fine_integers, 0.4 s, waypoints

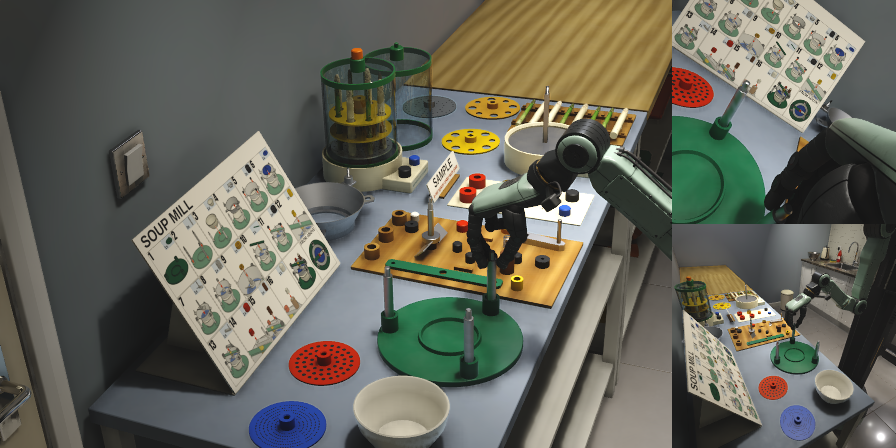R 507 36 122, 5 2 -100, 100 1 5, 7, tips 19 41 147, 32 71 151, 8 63 149, -14 52 68. Base. Camera -66 1457 1059, 46 -74 -49, -87 -50 -6
50676,3559,12198,21976,22128,758,671,1875,4103,14744,3166,7060,15096,779,6308,14884,-1365,5162,6754,0,0,0

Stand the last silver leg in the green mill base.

49952,7254,17637,21187,22685,977,2711,1967,3307,14865,3094,7834,14972,777,7919,14963,-1361,4809,7695,-12,0,-1
